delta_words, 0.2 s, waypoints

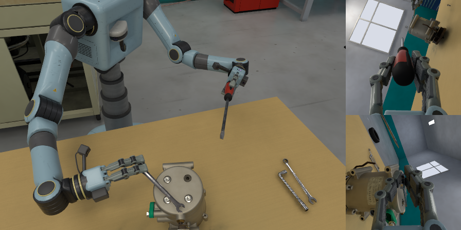R -72 579 469, 93 -9 36, 3 -95 -32, 5. L 216 612 852, -37 -15 -92, -28 96 -4, 30. Camera 824, 1 65 76, 100 -1 0

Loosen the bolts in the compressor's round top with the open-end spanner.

R left 3 up 6 near 2 tipright 1 close 5 L left 1 up 1 away 1 tipnear 1 close 29
